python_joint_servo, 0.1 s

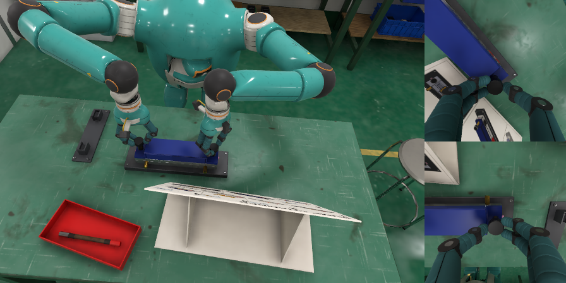R joints 143 61 -96 100 114 -83 153, 511 -109 106, 0 0 -100, 4 -100 0, 20, tips 0 -20 145, 12 18 146, -12 17 146. L joints 120 58 -64 100 -80 102 -154, 512 110 106, 0 1 -100, -72 70 0, 21, tips 0 21 145, 12 -16 146, -12 -18 146. Torso joints 322. Base. Camera 971 96 757, -59 1 -81, -6 100 6
right.servo_j([2.488, 1.065, -1.672, 1.741, 1.986, -1.457, 2.663])
right.gripper.move(0.020)
right.move_thumb(0.000, -0.020, 0.145)
right.move_index(0.012, 0.018, 0.146)
right.move_middle(-0.012, 0.017, 0.146)
left.servo_j([2.097, 1.007, -1.108, 1.738, -1.400, 1.788, -2.680])
left.gripper.move(0.021)
left.move_thumb(0.000, 0.021, 0.145)
left.move_index(0.012, -0.016, 0.146)
left.move_middle(-0.012, -0.018, 0.146)
torso.move(0.322)
base.move(0.000, 0.000, 0.000)

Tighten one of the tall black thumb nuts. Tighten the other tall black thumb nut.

right.servo_j([2.514, 1.064, -1.706, 1.741, 2.002, -1.439, 2.829])
right.gripper.move(0.024)
right.move_thumb(0.000, -0.023, 0.145)
right.move_index(0.012, 0.021, 0.146)
right.move_middle(-0.012, 0.019, 0.146)
left.servo_j([2.094, 1.002, -1.097, 1.736, -1.404, 1.799, -2.854])
left.gripper.move(0.025)
left.move_thumb(0.000, 0.023, 0.145)
left.move_index(0.012, -0.019, 0.146)
left.move_middle(-0.012, -0.020, 0.146)
